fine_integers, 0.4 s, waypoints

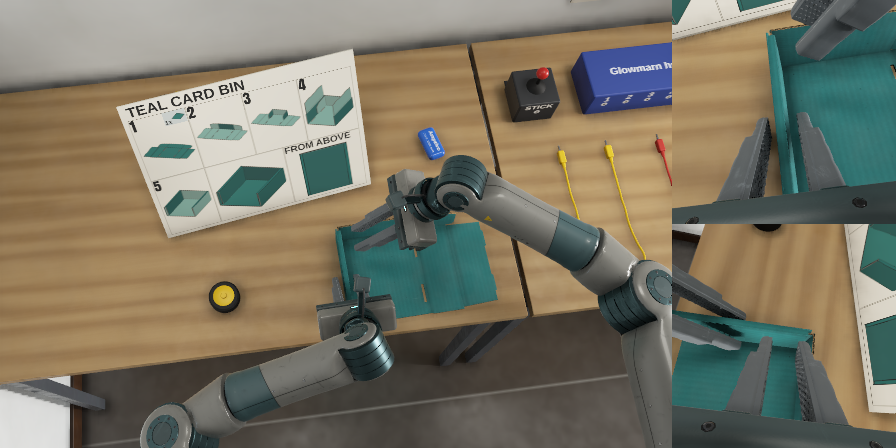R 717 115 901, 4 57 -82, 100 -2 4, 26. L 650 153 840, 64 0 -77, 0 -100 0, 28. Base. Camera 308 228 2096, 35 -6 -94, -16 -99 0
71681,11489,90090,-18928,-18830,-6362,2583,64980,15251,83995,29538,-44,10625,2849,0,0,0

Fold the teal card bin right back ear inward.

71573,4742,90327,-20191,-17313,-6810,0,63952,14189,89675,29055,-2468,10277,2849,-8,0,4
